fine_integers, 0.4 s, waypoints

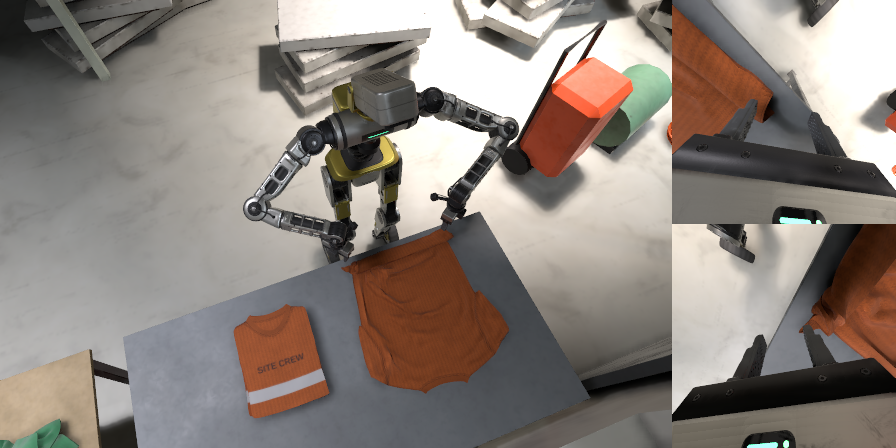R 330 -236 866, -1 0 -100, 77 63 0, 52. L 348 227 865, -1 0 -100, -55 83 1, 72. Base. Camera 967 -422 2430, -44 13 -89, 35 94 -4
33006,-23622,86628,-13447,-28318,18,5215,34801,22676,86530,9009,-30043,-60,7156,0,0,0

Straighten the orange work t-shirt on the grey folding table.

35038,-23385,86625,-20828,-23515,20,5296,37105,22778,86570,17937,-25711,-22,7156,-26,0,0
